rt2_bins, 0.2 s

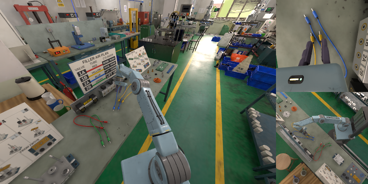R 673 147 107, -49 39 -78, 63 78 0, 26. Camera 20 159 642, 71 -23 -66, -31 -95 0

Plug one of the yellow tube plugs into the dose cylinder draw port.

0 130 131 112 129 129 131 164
